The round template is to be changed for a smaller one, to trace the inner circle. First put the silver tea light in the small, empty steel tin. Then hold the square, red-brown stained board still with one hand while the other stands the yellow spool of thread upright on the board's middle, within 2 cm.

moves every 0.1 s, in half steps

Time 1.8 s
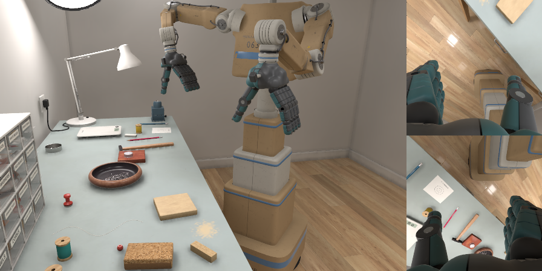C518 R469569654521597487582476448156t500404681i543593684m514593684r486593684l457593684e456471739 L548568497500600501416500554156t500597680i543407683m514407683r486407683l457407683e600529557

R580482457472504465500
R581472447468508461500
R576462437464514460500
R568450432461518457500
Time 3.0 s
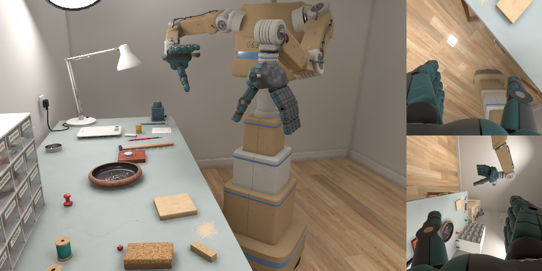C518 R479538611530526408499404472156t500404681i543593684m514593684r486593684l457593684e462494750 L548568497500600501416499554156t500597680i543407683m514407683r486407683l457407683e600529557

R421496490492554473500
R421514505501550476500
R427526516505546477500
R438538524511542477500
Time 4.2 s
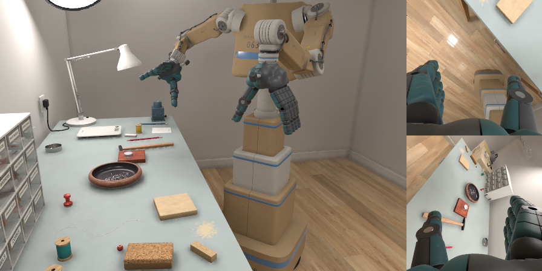C518 R452564622481546414442423472156t500404681i543593684m514593684r486593684l457593684e475511759 L548568497500600501416499554156t500597680i543407683m514407683r486407683l457407683e600529556

R504502510
R503496506
hold
hold
hold
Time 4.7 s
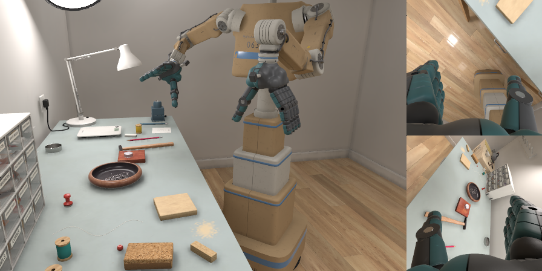C518 R452565622481547414442424471156t500404681i543593684m514593684r486593684l457593684e475511759 L548568497500600501416500554156t500597680i543407683m514407683r486407683l457407683e600529556

R491506489504500498500t500502500i500497500m500497500r500497500l500497500
R481520471508498497500t500508500i500492500m500492500r500492500l500492500
R472532451511494494500t500512500i500488500m500488500r500488500l500488500
R466544437514492491500t500511500i500489500m500489500r500489500l500489500
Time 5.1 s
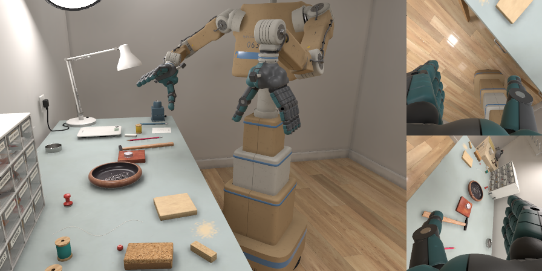C518 R449569618483551416441426468154t500408681i543588684m514588684r486588684l457588684e476526752 L548568497500600501416500554156t500597680i543407683m514407683r486407683l457407683e600529557

R463550429515492490500t500510499i500489500m500489500r500489500l500489500
R463552426517492491500t500509499i500489500m500489500r500489500l500489500
R463552426517492491500t500510499i500489499m500489499r500489499l500489499
R462552427517492491500t500510499i500489499m500489499r500489499l500489499
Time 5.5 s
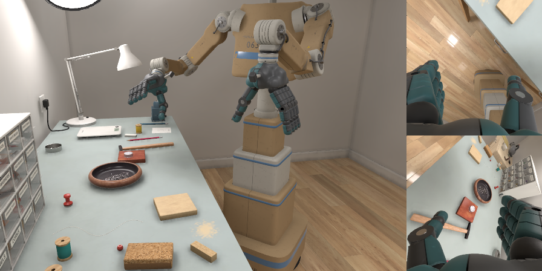C518 R439583599494562422438436454124t500422681i543572684m514572684r486572684l457572684e477548727 L548568497500600500416500554156t500597680i543407683m514407683r486407683l457407683e600529557

R459554427517492491500t500511500i500489500m500489500r500489500l500489500
R459554427517492491500t500511500i500488500m500488500r500488500l500488500
R460552432515494493500t500512500i500487500m500487500r500487500l500487500
R463550437514496494500t500511500i500488500m500488500r500488500l500488500
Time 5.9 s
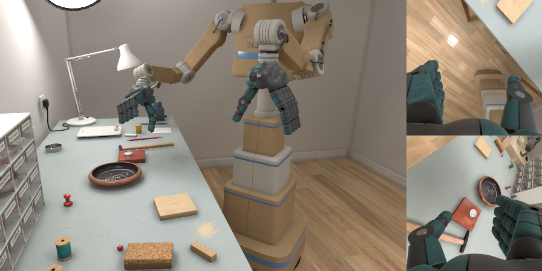C518 R430596582505571429437447443098t500434681i543557683m514557683r486557683l457557683e474554698 L548568497500600500416500554156t500597680i543407683m514407683r486407683l457407683e600529557

R469546446513496495500t500511500i500488500m500488500r500488500l500488500
R476540455510496496500t500511500i500488500m500488500r500488500l500488500
R484534471507500498500t500511500i500488500m500488500r500488500l500488500
R490528482504502501500t500512500i500488500m500488500r500488500l500488500
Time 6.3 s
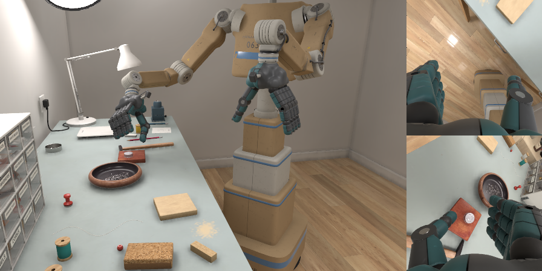C518 R426605571512575435437454437073t500445681i543543684m514543684r486543684l457543684e471551679 L548568497500600500416500554156t500597680i543407683m514407683r486407683l457407683e600529557

R494516494503502503500t500512500i500495500m500495500r500495500l500495500
Rt500512500i500495500m500495500r500495500l500495500
R500496503t500512500i500496500m500496500r500496500l500496500
Rt500502500i500498500m500498500r500498500l500498500
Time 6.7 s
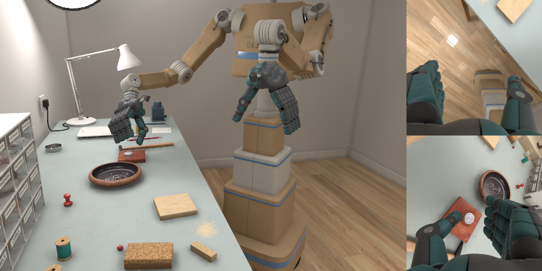C518 R425608570511576435438455436055t500455681i543537684m514537684r486537684l457537684e472551677 L548568497500600501416500554156t500597680i543407683m514407683r486407683l457407683e600529557

Rt500509498i500494499m500494499r500494499l500494499
Rt500504500i500499500m500499500r500499500l500499500
R503494503t500507499i500497500m500497500r500497500l500497500
R503492503t500502500i500501500m500501500r500501500l500501500
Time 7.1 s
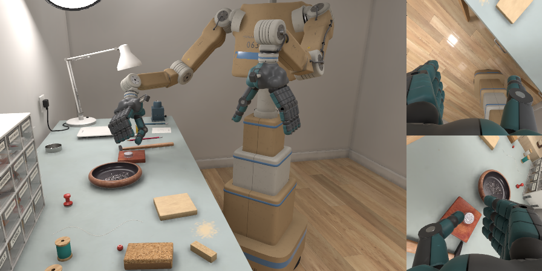C518 R425608570511576435437455437044t500463680i543533683m514533683r486533683l457533683e472551677 L548568497500600501416500554156t500597680i543407683m514407683r486407683l457407683e600529557

hold
Ri500501500m500501500r500501500l500501500
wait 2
R504494501
L504498501
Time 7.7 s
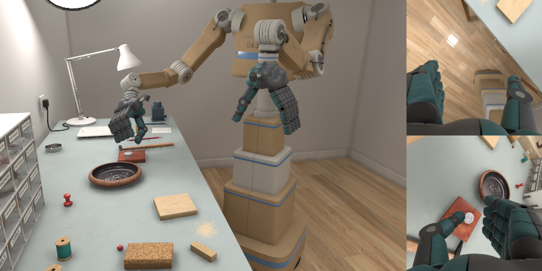C518 R425607570511576435437455437044t500464680i543533683m514533683r486533683l457533683e472551677 L548568497500600501416500554156t500597680i543407683m514407683r486407683l457407683e600529557

L504502501
Re495502487 L503506503e493498496
Re494508489 L503510503e493504496
Re494510489 L503512503e493506496
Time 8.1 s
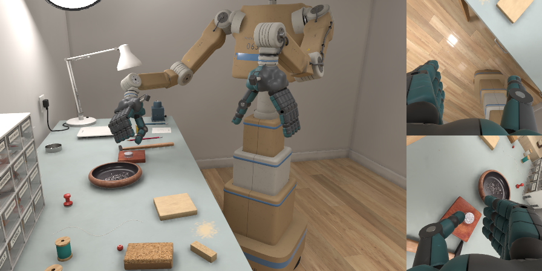C518 R425608570511576436437455437044t500464680i543533683m514533683r486533683l457533683e471552677 L548570497500600501416499554156t500597680i543407683m514407683r486407683l457407683e600531557

Re494510489 L504512501e493506496
Re491512489 L504516501e493510496
R503494503e491514489 L504520501e493514496
Re490516490 L503522503e493516496
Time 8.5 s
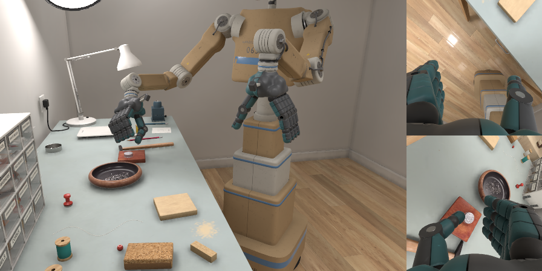C518 R425607570511576436438455436044t500464680i543533683m514533683r486533683l457533683e470556678 L548575497500600501416499554156t500597680i543407683m514407683r486407683l457407683e600536557

Re490518490 L503526503e493518496
Re490522490 L503528503e491522495
R503494500e488524489 L504530501e491524495
Re488524489 L503532500e493526496
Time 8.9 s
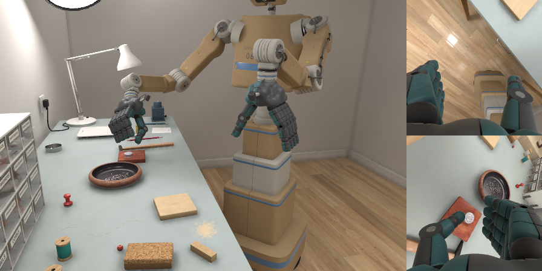C518 R425607571510576436437455437044t500464680i543533683m514533683r486533683l457533683e468562680 L548581497500600501416500554156t500597680i543407683m514407683r486407683l457407683e600543556

Re487524490 L503534500e493528496
Re487526490 L503536503e493532496
Re486526489 L503538503e493534496
Re486526489 L504540501e493534496
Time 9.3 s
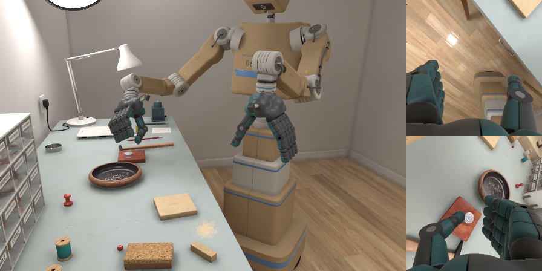C518 R424607571510576436437455437044t500464680i543533683m514533683r486533683l457533683e466568681 L548591497500600501416500554156t500597680i543407683m514407683r486407683l457407683e600552556

Re486526489 L504540501e493536496
Re486526489 L504542501e493536496
Re486524489 L503544503e493536496
Re487524488 L503548503e491536497
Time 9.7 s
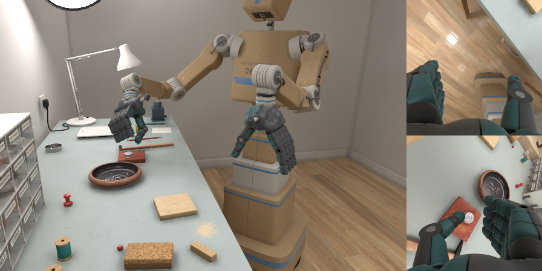C518 R425607570510576436437455437044t500464680i543533683m514533683r486533683l457533683e462574681 L548600497500600501416500554156t500597680i543407683m514407683r486407683l457407683e600562556

Re487524488 L503548503e491534497
Re487522488 L503546503503500500500e491532495
Re486524486 L503546503e491532495
Re486524486 L504548501501500499500e491536495
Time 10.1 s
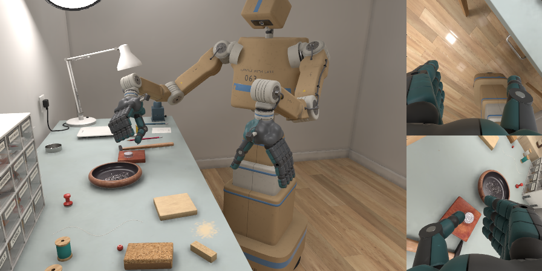C518 R424607570510576436438455436044t500464680i543533683m514533683r486533683l457533683e459580682 L548613497500600502416499554156t500597680i543407683m514407683r486407683l457407683e600571556

Re486524486 L504548501e493538496
Re486522486 L503546503e493538496
Re486522486 L504546504501500499500e493536496
Re486522486 L504550504e491536495
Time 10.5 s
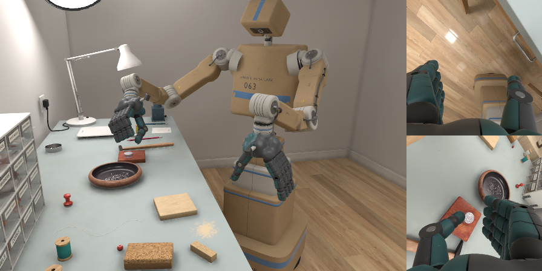C518 R425607571510576436438455436044t500464680i543533683m514533683r486533683l457533683e456585682 L549624497502600503416500554156t500597680i543407683m514407683r486407683l457407683e600582556

Re486522486 L503548503503500500500e491536495
Re486522486 L503548503e491536495
Re486522486 L504546501501500499500e491536495
Re487522485 L504546504501500499500e491538495
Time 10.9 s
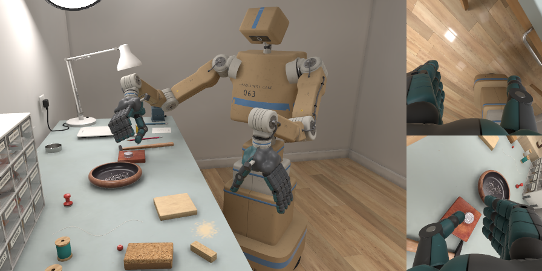C518 R425607570510576436438455436044t500464680i543533683m514533683r486533683l457533683e452589682 L549635498503600505416500554156t500597680i543407683m514407683r486407683l457407683e599592555

Re487522485 L504544504e491538495
R504496501e487522485 L504540504503500500500e493536493
Re487520485 L503538503e491530492
Re491516483 L503534503501500499500e491526495
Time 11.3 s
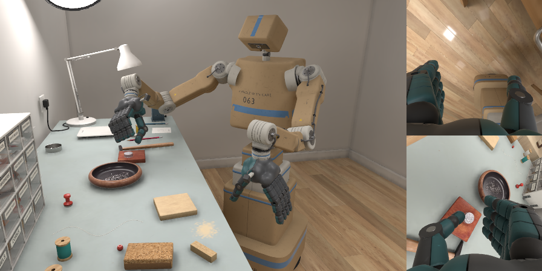C518 R425607570510576436437455436044t500464680i543533683m514533683r486533683l457533683e448593681 L549645498503600506416499554156t500597680i543407683m514407683r486407683l457407683e599601555

Re493514485 L503530503501500499500e490520496
Re495514485 L504528504e493516496
Re497514486 L506524503e493514496
R501498501e498512484 L504520501e493510496
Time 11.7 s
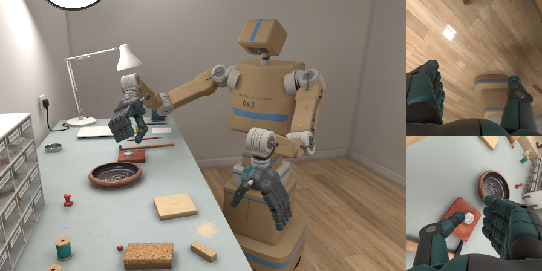C518 R425607570511576436438455436044t500464680i543533683m514533683r486533683l457533683e446595681 L549651498504600507416499554156t500597680i543407683m514407683r486407683l457407683e599607555

R501500501e500512486 L503516503501500499500e490506496
Re500510486 L503510503e490502496
L503504503
L501500501
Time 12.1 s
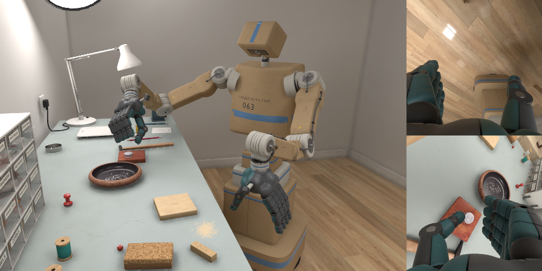C518 R425607570511576436438455436044t500464680i543533683m514533683r486533683l457533683e446596681 L549653498505600508416500554156t500597680i543407683m514407683r486407683l457407683e599609555

hold
hold
hold
R504510490
R507524481
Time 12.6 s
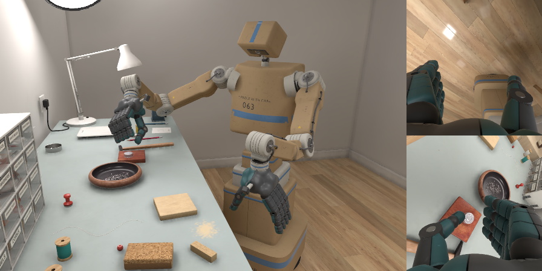C518 R425608570511576436438455436044t500464680i543533683m514533683r486533683l457533683e446596680 L549653499505600508416500554156t500597680i543407683m514407683r486407683l457407683e599609555

R505530480
R504528484 L504498501
R504524493
R503522500
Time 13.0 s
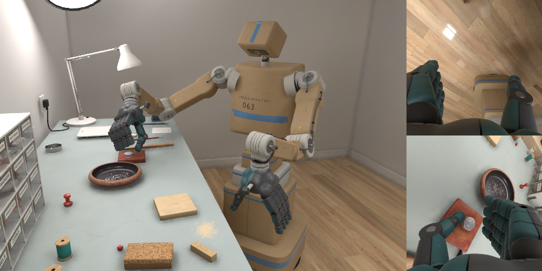C518 R425615566511576436438455436044t500464680i543533683m514533683r486533683l457533683e449601676 L549653498505600508416500554156t500597680i543407683m514407683r486407683l457407683e599609555

R503518503
R504514501
R503506500 L501498501
hold
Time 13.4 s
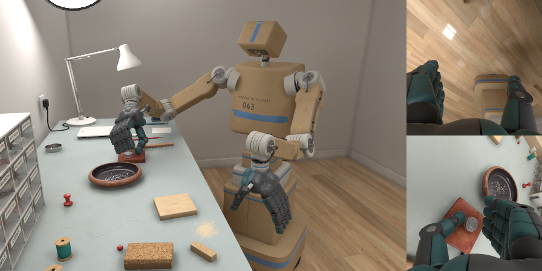C518 R425618566511576436438455436043t500465680i543533683m514533683r486533683l457533683e450603677 L550653499504600508416500554156t500597680i543407683m514407683r486407683l457407683e599609555

Rt500498501
hold
Rt500501501i500498500m500498500r500498500l500498500
R501504501t500500501i500499500m500499500r500499500l500499500
R501506501t500503500i500499500m500499500r500499500l500499500
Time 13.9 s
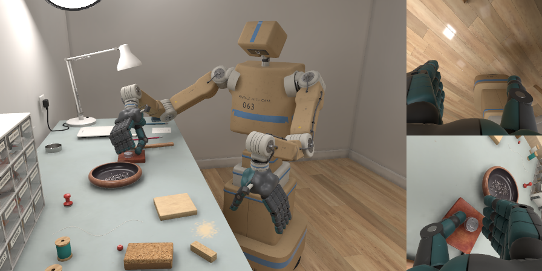C518 R426619566511576436438455436040t500467680i543532683m514532683r486532683l457532683e450603677 L549654499505600508416500554156t500597680i543407683m514407683r486407683l457407683e599609555

R501508501t500505499i500497500m500497500r500497500l500497500
R500508500
R500508500t500504499i500497499m500497499r500497499l500497499
Rt500504500i500497500m500497500r500497500l500497500
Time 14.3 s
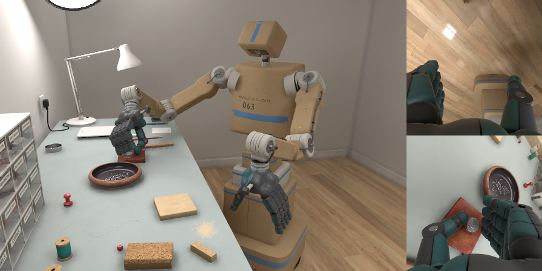C518 R426620566511576436437455436031t500472678i543529683m514529683r486529683l457529683e450603677 L549654498505600508416500554156t500597680i543407683m514407683r486407683l457407683e599609555

Rt500501501
Rt500501501i500498500m500498500r500498500l500498500
Rt500502501i500497500m500497500r500497500l500497500
Rt500502500
Rt500502500i500497500m500497500r500497500l500497500
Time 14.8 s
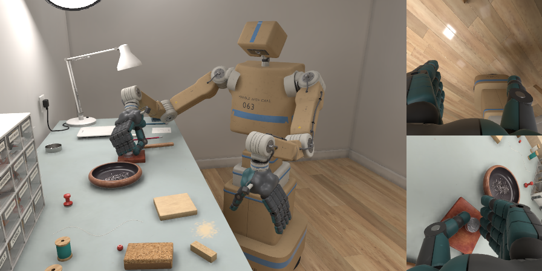C518 R425620566511576436437455436023t500477678i543525683m514525683r486525683l457525683e450604677 L549654498505600508416500554156t500597680i543407683m514407683r486407683l457407683e599609555

Rt500502500i500497500m500497500r500497500l500497500
R501498501t500502500
R501498501t500502500i500497500m500497500r500497500l500497500
Rt500502500
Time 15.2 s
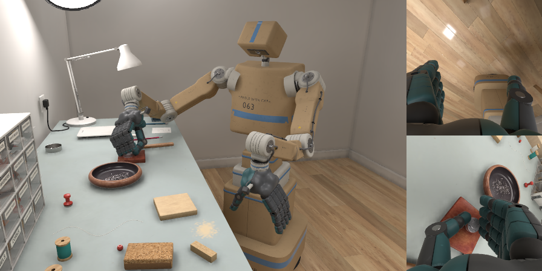C518 R425621566511576436438455436018t500479678i543523683m514523683r486523683l457523683e450604677 L549654498505600508416500554156t500597680i543407683m514407683r486407683l457407683e599609555

Rt500502500
R501496501t500503500i500498499m500498499r500498499l500498499
R501494501
Rt500501501i500498500m500498500r500498500l500498500
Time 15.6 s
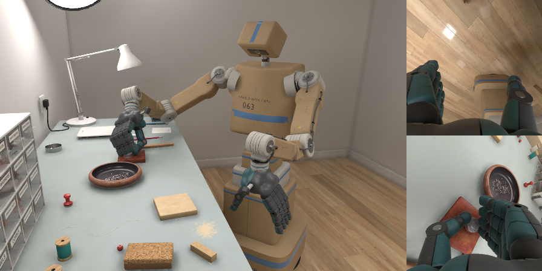C518 R425620566511576436438455436016t500480678i543521683m514521683r486521683l457521683e450604677 L549654498505600508416500554156t500597680i543407683m514407683r486407683l457407683e599609555

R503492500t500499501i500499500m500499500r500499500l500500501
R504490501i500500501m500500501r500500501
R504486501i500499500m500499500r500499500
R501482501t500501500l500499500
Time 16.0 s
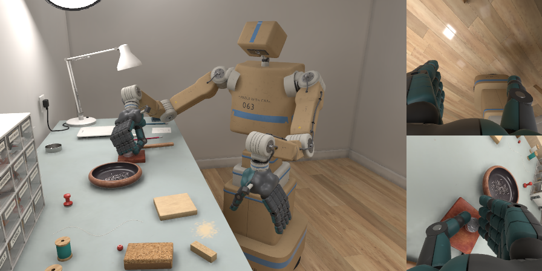C518 R425619566511576436438455436018t500478679i543522683m514522683r486522683l457522683e450603677 L549654498505600508416500554156t500597680i543407683m514407683r486407683l457407683e599609555

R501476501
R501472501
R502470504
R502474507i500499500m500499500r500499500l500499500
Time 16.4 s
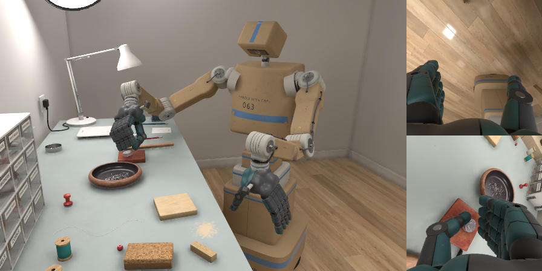C518 R425614566511576436438455436016t500479679i543521683m514521683r486521683l457521683e449601677 L549654498505600508416500554156t500597680i543407683m514407683r486407683l457407683e599609555

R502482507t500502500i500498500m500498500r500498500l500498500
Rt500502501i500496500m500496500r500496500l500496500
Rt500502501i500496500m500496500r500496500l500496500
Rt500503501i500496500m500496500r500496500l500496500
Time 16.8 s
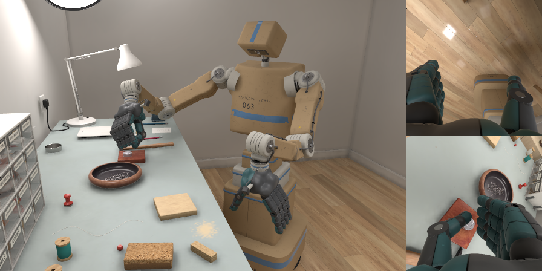C518 R425613567511576436438455436012t500480680i543518683m514518683r486518683l457518683e448599677 L549654498505600508416500554156t500597680i543407683m514407683r486407683l457407683e599609555

Rt500501500i500500501m500500501r500500501l500500501
Rt500504499i500499500m500499500r500499500l500499500
Rt500497500i500502500m500502500r500502500l500502500
R499494507t500491501i500507500m500507500r500507500l500507500
R495492514t500485501i500513500m500513500r500513500l500513500
R496492513t500484500i500515500m500515500r500515500l500515500
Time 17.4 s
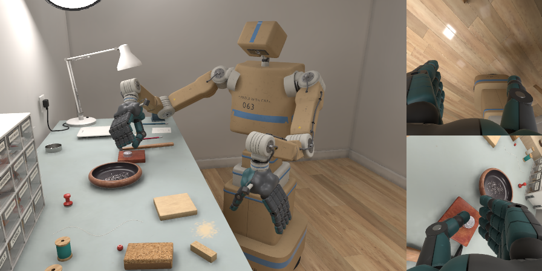C518 R424612569511576436438455436026t500474681i543525684m514525684r486525684l457525684e447599679 L549654498505600508416500554156t500597680i543407683m514407683r486407683l457407683e599609555

hold
hold
hold
hold
hold
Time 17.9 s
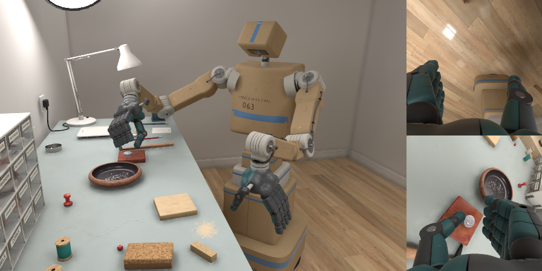C518 R424612569511576436438455436043t500464680i543533684m514533684r486533684l457533684e447598679 L549654498505600508416500554156t500597680i543407683m514407683r486407683l457407683e599609555

R503508497
R503518491497500500500
R503522491
R503520497
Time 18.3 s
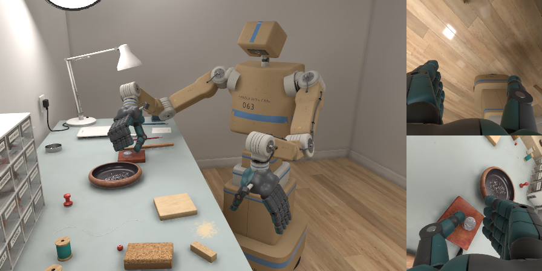C518 R424616567511575435438454437044t500464680i543533684m514533684r486533684l457533684e448601679 L549654498505600508416500554156t500597680i543407683m514407683r486407683l457407683e599609555

R504516501
R503510503
R501504501
hold
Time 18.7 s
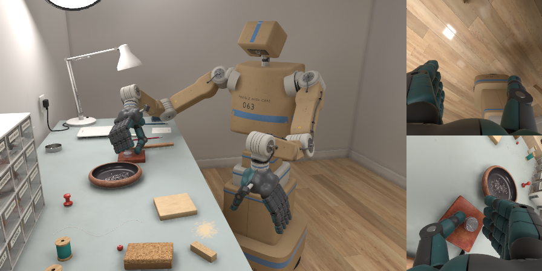C518 R424618567511575435438454437042t500465680i543533684m514533684r486533684l457533684e449602679 L550654499504600508416500554156t500597680i543407683m514407683r486407683l457407683e599609555

Rt500498501
Rt500497501
Rt500500501i500497500m500497500r500497500l500497500
R501504501i500499500m500499500r500499500l500499500
Rt500503500i500498500m500498500r500498500l500498500
R501506501t500506499i500497499m500497499r500497499l500497499
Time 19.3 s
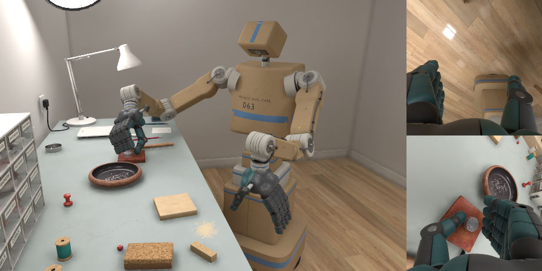C518 R424619567511575435437455437038t500468679i543532683m514532683r486532683l457532683e449602679 L549654499505600508416500554156t500597680i543407683m514407683r486407683l457407683e599609555

R500508500t500504499
R500506500t500505499i500497499m500497499r500497499l500497499
Rt500503500i500497500m500497500r500497500l500497500
R501502501t500500501i500498500m500498500r500498500l500498500
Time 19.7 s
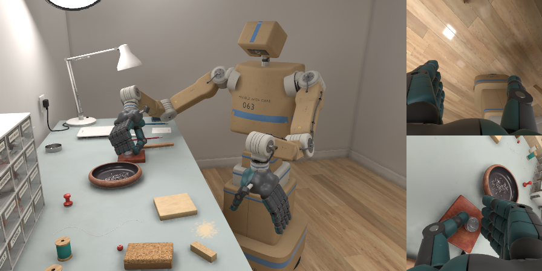C518 R424620567511575435437454437028t500474678i543528683m514528683r486528683l457528683e450603679 L549654498505600508416500554156t500597680i543407683m514407683r486407683l457407683e599609555

Rt500501500i500498500m500498500r500498500l500498500
Rt500502500i500497500m500497500r500497500l500497500
hold
Rt500502500
Rt500502500i500498500m500498500r500498500l500498500
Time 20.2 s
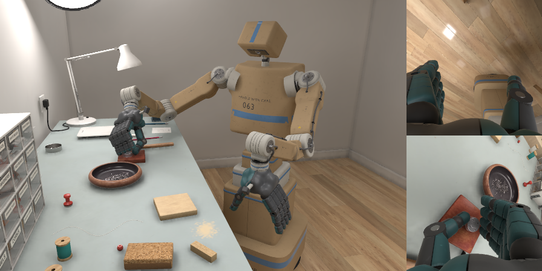C518 R424620567511575435438454437023t500477678i543525683m514525683r486525683l457525683e450603679 L549654498505600508416500554156t500597680i543407683m514407683r486407683l457407683e599609555

Ri500498500m500498500r500498500l500498500
Rt500502500i500498500m500498500r500498500l500498500
Rt500500501
Rt500498501
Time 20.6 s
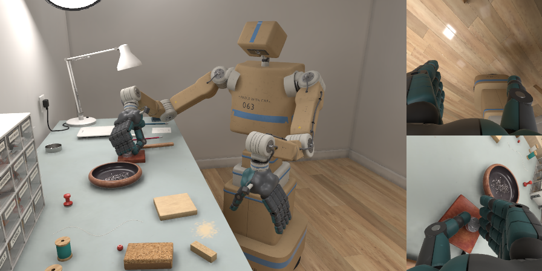C518 R424620567511575435438454437019t500478678i543523683m514523683r486523683l457523683e450603679 L549654498505600508416500554156t500597680i543407683m514407683r486407683l457407683e599609555

Rt500497502i500500501m500500501r500500501l500500501
Rt500498501
hold
R503496500t500500501i500499500m500499500r500499500l500499500
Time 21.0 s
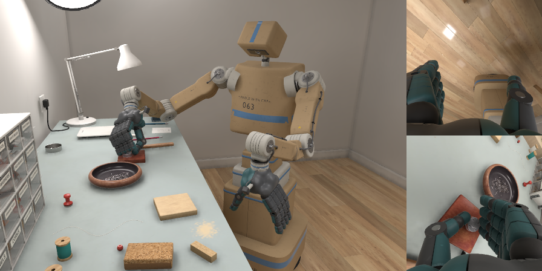C518 R424620567511575435438454437020t500478678i543523684m514523684r486523684l457523684e450603679 L549654498505600508416500554156t500597680i543407683m514407683r486407683l457407683e599609555

R503494500t500501500i500498499m500498499r500498499l500498499
R501492501
R501490501t500501500
R504486501t500500501
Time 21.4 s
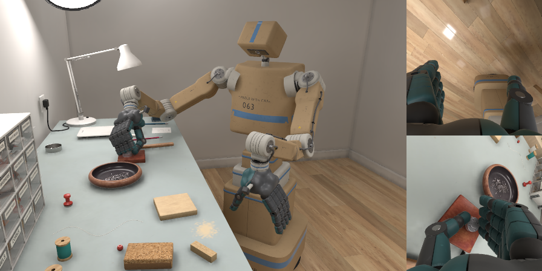C518 R424620567511575435437454437019t500478679i543522683m514522683r486522683l457522683e450603679 L549654498505600508416500554156t500597680i543407683m514407683r486407683l457407683e599609555

R504482501
R501476501
R500472503t500501500l500500501
R500470506
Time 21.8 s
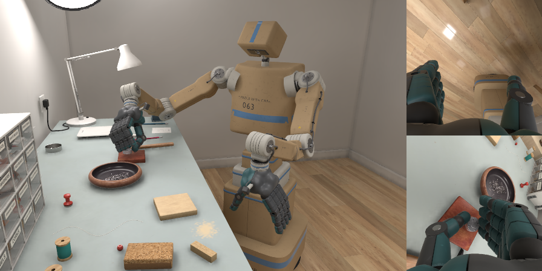C518 R424616567511575435438454437019t500477679i543522683m514522683r486522683l457522683e448601679 L549654498505600508416500554156t500597680i543407683m514407683r486407683l457407683e599609555

R502474507
R503482506i500499500m500499500r500499500
hold
hold
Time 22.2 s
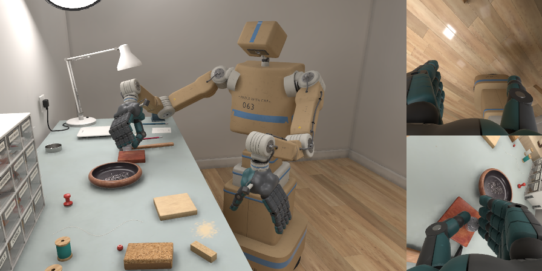C518 R424612568511575435438454437019t500477679i543522683m514522683r486522683l457522683e447599679 L549654499505600508416500554156t500597680i543407683m514407683r486407683l457407683e599609555

Rt500502499
R500494503500502500500
R483488509503508500500
R465484516504516501500
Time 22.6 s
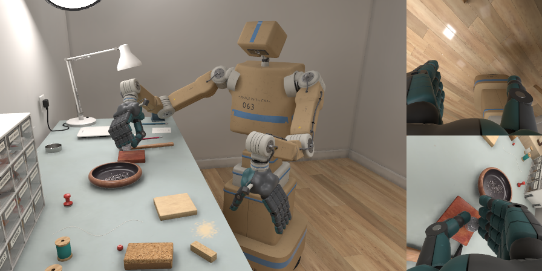C518 R422612569509576435436455438018t500478679i543522683m514522683r486522683l457522683e447598680 L549654498505600508416500554156t500597680i543407683m514407683r486407683l457407683e599609555

R445484520507524501500
R431488523507532501500
R424490524506534503500t500502500i500499500m500499500r500499500
R420492526504536504500t500503500
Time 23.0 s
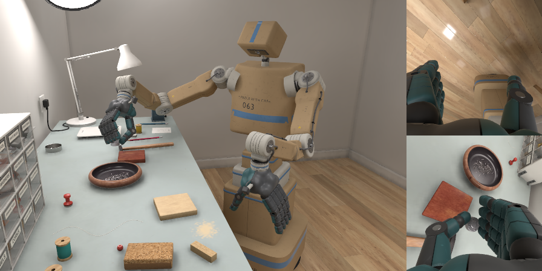C518 R407610573495579439424457451018t500478679i543522683m514522683r486522683l457522683e445594680 L549654498505600508416500554156t500597680i543407683m514407683r486407683l457407683e599609555

R419492524503538506500t500504499i500498500m500498500r500498500l500499500
R421492524503538506500
R421492524500536506500t500504498
R419492524497538506500t500504498i500498499m500498499r500498499
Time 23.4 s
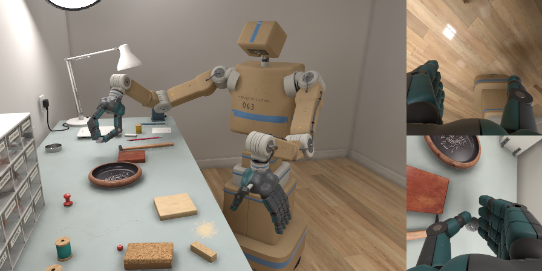C518 R389609578476580444414456473016t500479679i543521683m514521683r486521683l457521683e444591680 L549654498505600508416500554156t500597680i543407683m514407683r486407683l457407683e599609555

R420494526496538507500t500505498i500497499m500497499r500497499l500498499
R421494524495536509500
R421494524493536510500t500504499l500498500
R421494524490536510500
